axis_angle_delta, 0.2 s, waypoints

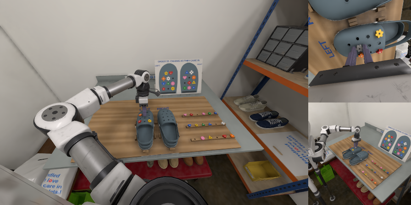R 643 215 103, -22 -9 -97, -90 -37 24, 20. Base. Camera 250 26 570, 71 23 -66, 31 -95 0

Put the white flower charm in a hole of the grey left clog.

position: 0.0 0.0 -0.2; rotation: 0.79 -0.42 0.45 0.6; gripper: 2.7
base: -0.1 0.0 0.0
